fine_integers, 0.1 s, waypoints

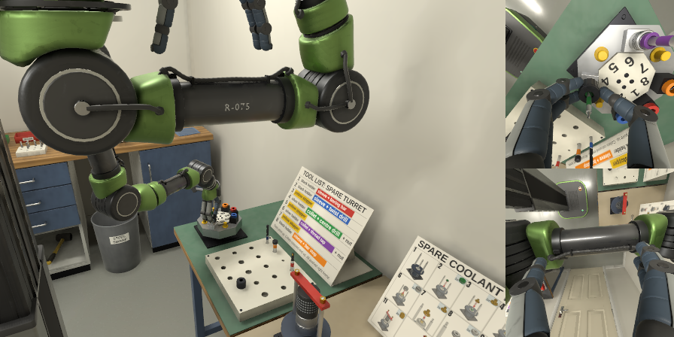R 257 -223 1616, 0 0 -100, 100 0 0, 126, tips 0 -75 146, 12 74 147, -12 74 147. L 469 458 916, 0 -1 -100, 76 65 0, 22, tips 0 21 144, 12 -17 146, -12 -19 146. Base. Camera 85 -691 1639, 41 82 -39, 90 -44 0
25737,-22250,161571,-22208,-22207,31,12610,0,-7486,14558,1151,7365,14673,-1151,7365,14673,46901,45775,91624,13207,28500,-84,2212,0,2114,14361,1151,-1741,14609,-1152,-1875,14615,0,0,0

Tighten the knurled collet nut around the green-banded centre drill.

25787,-22253,161563,-22210,-22208,19,12610,0,-7483,14560,1152,7360,14675,-1152,7361,14675,46906,45802,91683,3080,31300,-118,2772,0,2266,14362,1151,-2003,14622,-1151,-2137,14627,39,0,0
